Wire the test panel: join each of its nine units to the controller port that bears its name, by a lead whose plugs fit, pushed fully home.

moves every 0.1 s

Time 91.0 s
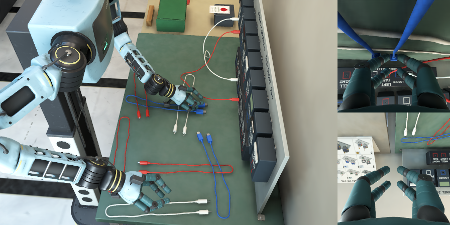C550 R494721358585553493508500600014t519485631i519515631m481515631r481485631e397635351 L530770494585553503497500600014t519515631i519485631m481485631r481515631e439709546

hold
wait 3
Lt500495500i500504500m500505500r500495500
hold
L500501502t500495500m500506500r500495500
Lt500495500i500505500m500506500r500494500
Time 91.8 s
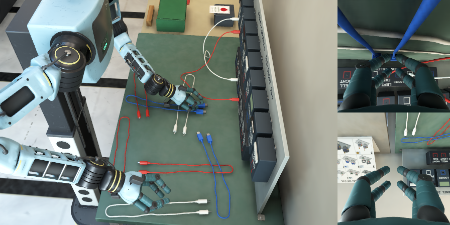C550 R494721358585553493508499600014t519485631i519515631m481515631r481485631e397635351 L530770494585553503497500600008t518511631i519486631m481489631r481511631e439709546

Lt500495500i500505500m500506500r500494500
Lt500495500i500506500m500506500r500494500
Lt500499499i500502499m500502499r500499499
Lt500497498i500507497m500506497r500495497
Lt500494496i500513494m500510494r500490494
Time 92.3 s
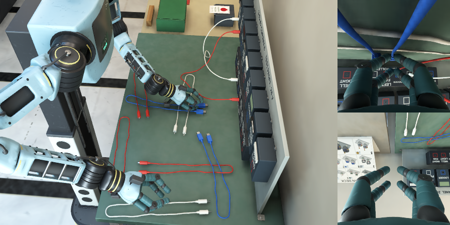C550 R494721358585553493508499600014t519485631i519515631m481515631r481485631e397635351 L530770494585553502497500600003t518508631i519488631m481494631r481507631e439709546

Lt500492497i500515494m500512494r500488494
Li500514494
Lt500493497
hold
hold
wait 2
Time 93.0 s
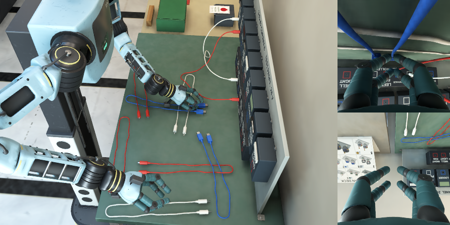C550 R494721358585553493508499600014t519485631i519515631m481515631r481485631e397635351 L530770494585553502497500600002t518507630i519488631m481495630r481506630e439709546

L500493501
L500485501
L500471502t500494498i500511496m500509496r500490496
L499462506t500497499i500507498m500505498r500494498
L496461522500501500500r500495498
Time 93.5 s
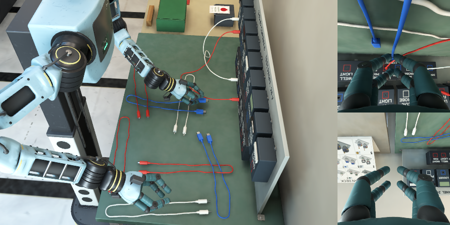C550 R494721358585553493508499600014t519485631i519515631m481515631r481485631e397635351 L530760495585553503497500600002t518507631i519488631m481494631r481506631e438708549

L493467541500502500500t500496498i500508497m500506497r500493497
L490477557500503500500t500495498i500510496m500508496r500492496
L488485566500504499500t500494497i500511495m500509495r500490495
L488491569500504499500t500493497i500512495m500510495r500489495
L488493570501504499500t500492496i500513494m500511494r500488494
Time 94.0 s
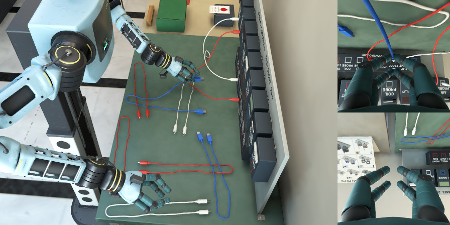C550 R494721358585553493508500600014t519485631i519515631m481515631r481485631e397636351 L526752521584553498502500600002t518507631i519489631m481494630r481506630e433694571

L488494569501504500500m500511495e498445548
L491495568501504500500e502445541
L505496563500504500500t500493497r500489495e509455530
L522499555500503500500e514472518
L543501537t500494498i500511496m500510496r500490496e521497504
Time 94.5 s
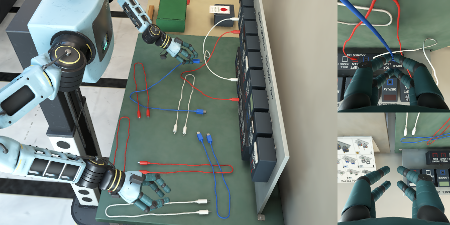C550 R494721358585553493508500600014t519485631i519515631m481515631r481485631e397636351 L528751548584554493509500600001t518507630i519489631m481494630r481506630e434673588

L557504518t500496499i500507497m500506498r500494498e529516494
L564505504t500495498i500509497m500507497r500493497
L564505497i500510496m500509496r500491496
L557503494t500493497i500512495m500510495r500490495
L548502494i500513495m500511495r500489495
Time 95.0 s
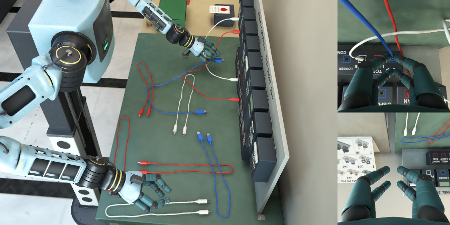C550 R494721358585553493508500600014t519485631i519515631m481515631r481485631e396635351 L555753550584553493508500600002t518507631i519489631m481494631r481506631e449682583

L536502495t500492496i500513494m500512494r500488494
L525501497
L514501498i500513494
L507500499t500494497i500511495m500510495r500490495
Lt500496498i500507497m500506497r500494497
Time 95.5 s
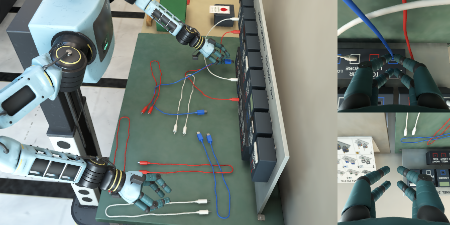C550 R494721358585553493508500600014t519485631i519515631m481515631r481485631e396636351 L564754548584554493508500600002t518507630i519489631m481495631r481506631e457685579

Lt500497499i500506498m500505498r500495498
hold
hold
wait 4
L498499499
hold
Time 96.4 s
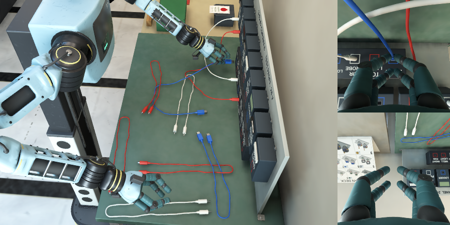C550 R494721358585553493508500600014t519485631i519515631m481515631r481485631e396636351 L564753548584554493508500600003t518507631i519488631m481494631r481506631e457685579

hold
hold
L501500501500501498500
L503500501500501497500
L504500500499501496500
L503501500499501497500
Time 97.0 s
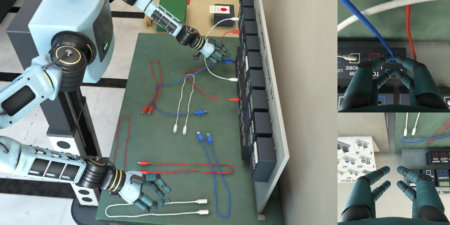C550 R494721358585553493508500600014t519485631i519515631m481515631r481485631e396636351 L565753548585551492509500600003t518507631i519488631m481494631r481506631e456687578

hold
L501500500
L500499500500500499500
hold
hold
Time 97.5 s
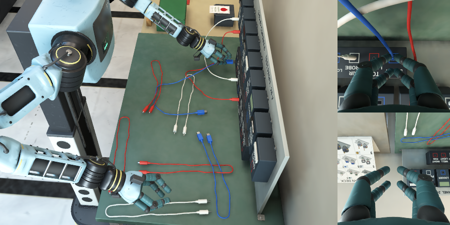C550 R494721358585553493508500600014t519485631i519515631m481515631r481485631e396636351 L565754548586550491510500600003t518507631i519488631m481494631r481506631e456688577

hold
hold
L501500500
L503500500500501500500
L504499500
L503499501
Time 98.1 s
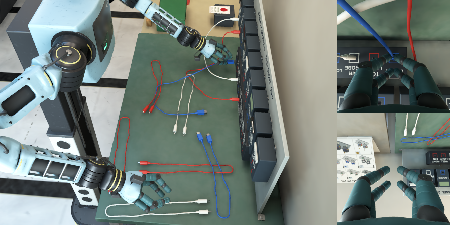C550 R494721358585553493508500600014t519485631i519515631m481515631r481485631e396636351 L566754548586549491511500599003t518507631i519488631m481494631r481506631e457688576

L502499501
hold
hold
Li500507497
L502500500i500506498m500505498r500495498
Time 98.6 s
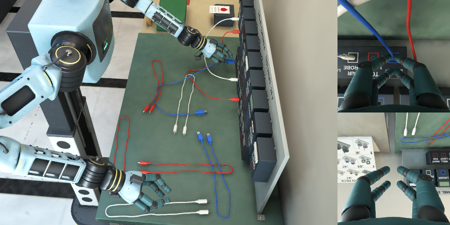C550 R494721358585553493508500600014t519485631i519515631m481515631r481485631e396636351 L567753548586550491511500599002t518507631i519489631m481494631r481506631e457688576

L505500500
L509500499
L513500499i500507497m500506497r500494497
L515500499t500496498i500508497r500493497
L516500499t500495499i500509497m500507497
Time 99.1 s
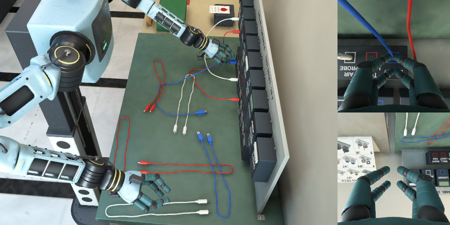C550 R493721358585553493508500600014t519485631i519515631m481515631r481485631e397636351 L570754548586550491511500599002t519507630i519488631m481494631r481506631e460688575

L514501499t500495498i500510496m500508496r500492496
hold
hold
Lr500492497
hold
hold
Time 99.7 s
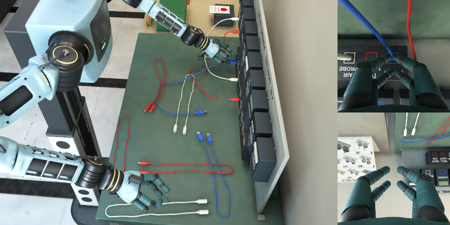C550 R493720358585553493508500600014t519485631i519515631m481515631r481485631e397636351 L570754548586551491511500599002t519507630i519488631m481494631r481506631e462688575

L507500499m500508496r500491496
L502500500t499495499i500511497m500509496
L499500500i500511496
L496500500
hold
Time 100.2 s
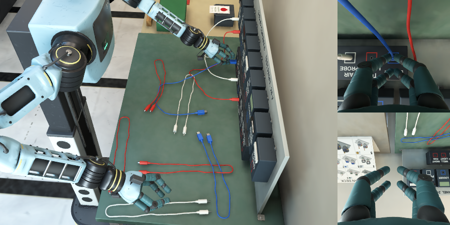C550 R494721358585553493508500600014t519485631i519515631m481515631r481485631e396636351 L569754548586550491511500599002t518507631i519489631m481494631r481506631e460688576

hold
Lt500496498i500508497m500506497r500494497
Lt500497499i500506498m500504498r500496498
hold
Lm500505498r500495498
Lt500499499i500504499m500502499r500498499
Lt500504500i500500499m500496500r500504500
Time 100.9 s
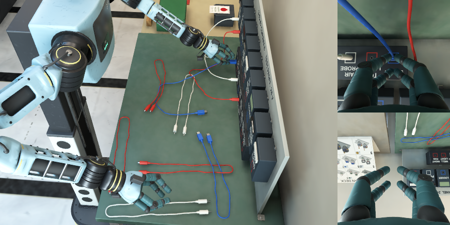C550 R494721358585553493508500600014t519485631i519515631m481515631r481485631e396636351 L569754548586549491511500599003t518508631i519488631m481494631r481507631e459689575

L498500501t500507500i500497500m500491500r500508500
Lt500507500i500496500r500508500
Li500496500
L499499500i500498500
hold
L498498500
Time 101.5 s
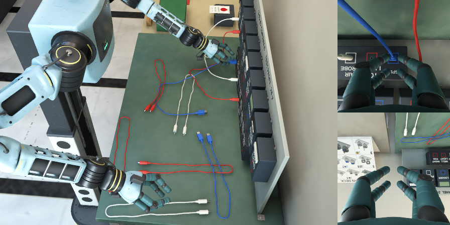C550 R494721358585553493508500600014t519485631i519515631m481515631r481485631e396636351 L569754548586550491511500599015t518516631i519484631m481485631r481515631e458689576

L493495501501499501500
L486491501501499502500
L474488503500498503500
L462487503500499503500
L448488504500499502500
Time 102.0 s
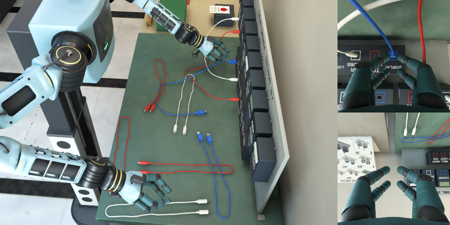C550 R494721358585553493508500600014t519485631i519515631m481515631r481485631e396636351 L561750549585552493509500600015t518516631i519484631m481485631r481515631e454683581

L438490505e465470523
L432492505e465465522
L431493501500500500500e469464519
L436495487500499500500e475475511
L445496470500497499500e479494502
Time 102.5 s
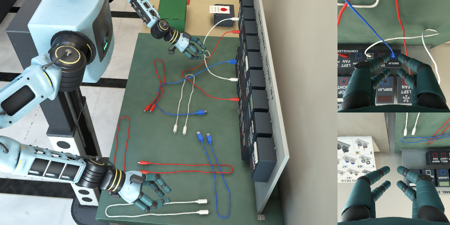C550 R494721358585553493508500600014t519485631i519515631m481515631r481485631e397636351 L533747550584554494508499600015t518516631i519484631m481485631r481515631e440669590

L465499452500495499500e481524487
L484502439500494499500
L499503431499494500500
L505503427499495500500
L507503427499495500500
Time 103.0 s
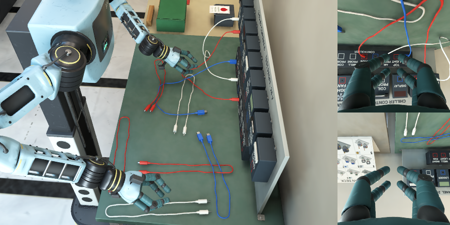C550 R494721358585553493508500600014t519485631i519515631m481515631r481485631e397635351 L525747525585553501499499600015t518516631i519484631m481485631r481515631e434688578

L507503428500495500500
L507503430500494500500
L506503433500495500500
L505502440499495500500
L505502449499496500500
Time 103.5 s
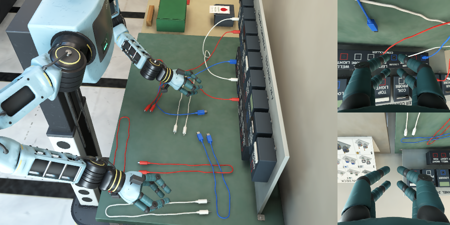C550 R494721358585553493508500600014t519485631i519515631m481515631r481485631e397635351 L528749495585552509490499600015t518516631i519484631m481485631r481515631e437707551

L504501462
L502501473500498501500
L501500485
hold
L500500499
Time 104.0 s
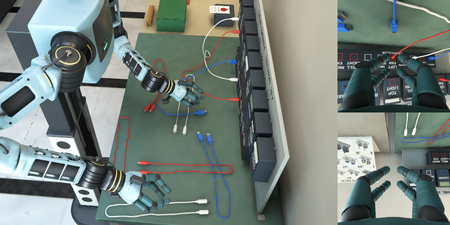C550 R494721358585553493508500600014t519485631i519515631m481515631r481485631e397635351 L529749483584553512487499599015t518516631i519484631m481485631r481515631e439710539

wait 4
L500501502
hold
hold
hold
B499500500
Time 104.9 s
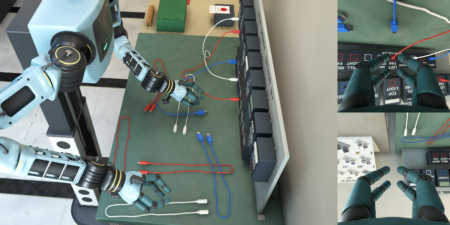C550 R494721358585553493508500600014t519485631i519515631m481515631r481485631e397635351 L529750483584553511487499599015t518516631i519484631m481485631r481515631e439710539

B491500499
L499499501 B480499498
B474498497
B479498498
hold
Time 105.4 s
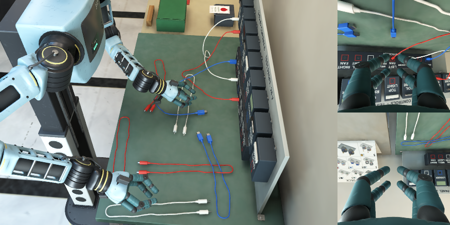C550 R483720358585553493509499600014t519485631i519515631m481515631r481485631e386635352 L519749482584553511488499599015t518516631i519484631m481485631r481515631e430710539

hold
hold
hold
hold
hold
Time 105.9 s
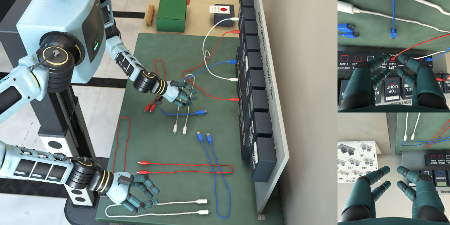C550 R485721358584553493509500600014t519485631i519515631m481515631r481485631e387635351 L521750482584554511488499599015t518516631i519484631m481485631r481515631e431710539

hold
hold
L502501501
hold
hold
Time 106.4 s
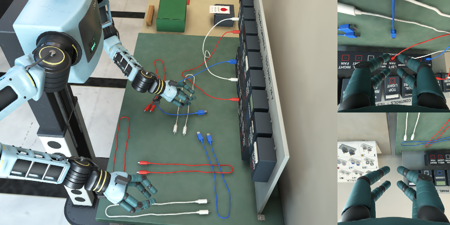C550 R484721358585553493509500600014t519485631i519515631m481515631r481485631e387635351 L520750482584553511488499599015t518516631i519484631m481485631r481515631e430710539

hold
L505503503
L511507504499500499500
L515510504
L515511503
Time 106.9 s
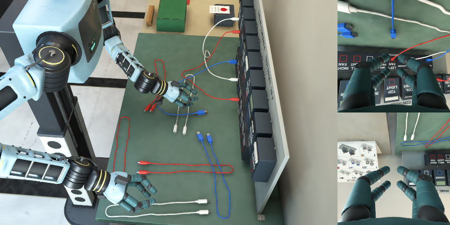C550 R484721358585553493509500600014t519485631i519515631m481515631r481485631e387635351 L523752483584553511488500599015t518516631i519484631m481485631r481515631e432711538

L511507502
L505504502
hold
hold
hold
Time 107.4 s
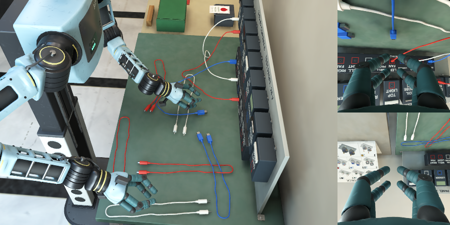C550 R484721358585553493509500600014t519485631i519515631m481515631r481485631e387635351 L526754483584553511488500599015t518516631i519484631m481485631r481515631e434711538

hold
L500500501
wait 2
L502508501
L505518501
L507527501500500501500
L507530500
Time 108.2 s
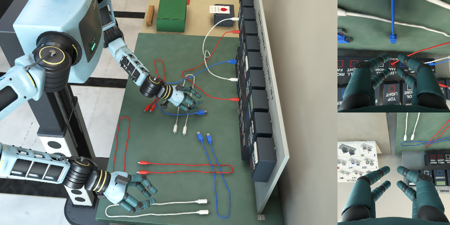C550 R484721358585553493509500600014t519485631i519515631m481515631r481485631e387635351 L527759483584553511488500599015t518516631i519484631m481485631r481515631e436711536

L505529501500499501500
L504526501
L502520501
L501514501
L500508501
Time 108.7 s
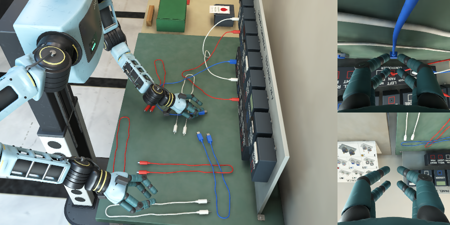C550 R484721358585553493509500600014t519485631i519515631m481515631r481485631e387635351 L529770483584553512486499599015t518516631i519484631m481485631r481515631e439711532

L500504501
hold
L499501501
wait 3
Lt500495500i500505500m500504500r500496500
L499502501
